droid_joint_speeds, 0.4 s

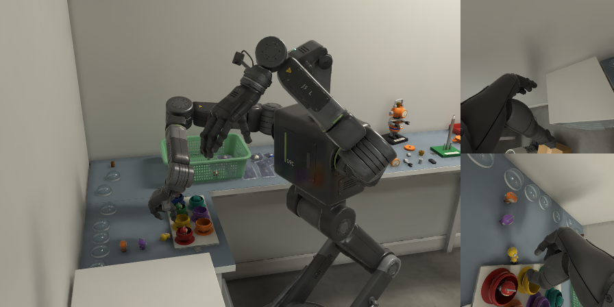R joints 100 32 -111 100 -106 102 -69, 457 -220 85, -34 -13 -93, 63 -77 -12, 18, tips 15 24 124, 15 69 125, 6 44 74, -10 40 66, -21 39 60. L joints 129 37 -73 81 86 -105 44, 484 199 516, 0 0 -100, -100 0 0, 96, tips 15 12 123, 21 -106 124, 4 -106 125, -13 -107 122, -28 -104 102. Torso joints 272. Base. Camera 1013 1034 952, -49 -76 -42, -84 54 0

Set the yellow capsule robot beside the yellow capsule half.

[0.01, -0.39, -0.31, -0.67, 0.55, 0.11, 0.13, 0.82, 0.001, -0.004, 0.001, 0.000, 0.001, 0.000, 0.000, -0.002, 0.001, -0.001, 0.001, 0.000, -0.002, 0.001, 0.001, 0.00, 0.00, 0.00, 0.01, 0.00, 0.00, 0.00, 0.00, 0.000, 0.000, 0.000, 0.000, 0.000, 0.000, 0.000, 0.000, 0.000, 0.000, 0.000, 0.000, 0.000, 0.000, 0.000, 0.002, 0.000, 0.000, 0.000]
